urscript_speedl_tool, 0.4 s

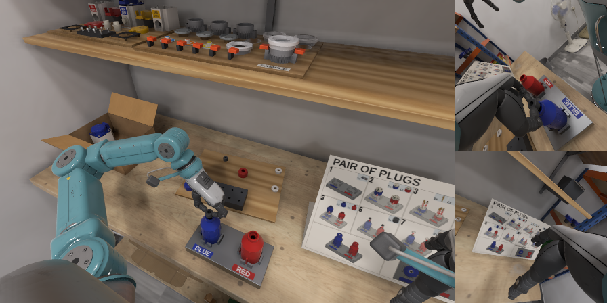R 266 326 122, 1 99 14, 80 -10 60, 96, tips 15 -12 123, 21 106 124, 4 106 125. L -47 522 351, 0 100 0, -88 0 47, 7, tips 18 -31 106, 18 -62 108, 7 -44 64. Base. Camera 668, 0 65 76, 100 0 0

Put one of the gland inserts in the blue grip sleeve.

speedl(in_tool([0.000, 0.000, 0.000, 0.00, 0.00, 0.00]), a=5) # right
rq_move(0) # right
set_thumb([0.000, 0.000, 0.000]) # right
set_index([0.000, 0.000, 0.000]) # right
set_middle([0.000, 0.000, 0.000]) # right
speedl(in_tool([-0.003, 0.001, 0.012, 0.00, 0.00, 0.00]), a=5) # left
rq_move(255) # left
set_thumb([0.000, 0.000, 0.000]) # left
set_index([0.000, 0.000, 0.000]) # left
set_middle([0.000, 0.000, 0.000]) # left
set_base([0.000, 0.000, 0.000])
